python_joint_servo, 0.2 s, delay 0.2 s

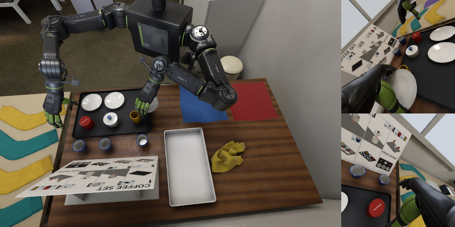R joints 94 44 -87 91 -112 67 -137, 598 -196 152, 1 0 -100, 99 14 1, 96, tips 15 -15 121, 21 109 122, 4 109 124, -13 110 120, -28 108 100. L joints 79 43 -74 140 54 -93 75, 376 89 123, 2 -1 -100, -96 27 -2, 96, tips 15 14 121, 21 -111 121, 4 -106 125, -12 -106 122, -28 -103 103. Torso joints 320. Base. Camera 690 359 802, -41 -18 -90, -42 91 1
right.servo_j([1.642, 0.770, -1.515, 1.590, -1.949, 1.172, -2.392])
right.gripper.move(0.096)
right.move_thumb(0.015, -0.015, 0.121)
right.move_index(0.021, 0.109, 0.122)
right.move_middle(0.004, 0.109, 0.124)
right.move_ring(-0.013, 0.110, 0.120)
right.move_little(-0.028, 0.108, 0.100)
left.servo_j([1.378, 0.746, -1.287, 2.436, 0.937, -1.626, 1.307])
left.gripper.move(0.096)
left.move_thumb(0.015, 0.014, 0.121)
left.move_index(0.021, -0.111, 0.121)
left.move_middle(0.004, -0.106, 0.125)
left.move_ring(-0.012, -0.106, 0.122)
left.move_little(-0.028, -0.103, 0.103)
torso.move(0.320)
base.move(0.000, 0.000, 0.000)

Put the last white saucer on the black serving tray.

right.servo_j([1.638, 0.772, -1.517, 1.592, -1.952, 1.168, -2.390])
left.servo_j([1.370, 0.545, -1.339, 2.421, 0.881, -1.692, 1.381])
left.gripper.move(0.092)
left.move_thumb(0.012, 0.008, 0.122)
left.move_index(0.020, -0.104, 0.123)
left.move_middle(0.005, -0.098, 0.127)
left.move_ring(-0.012, -0.104, 0.122)
torso.move(0.322)
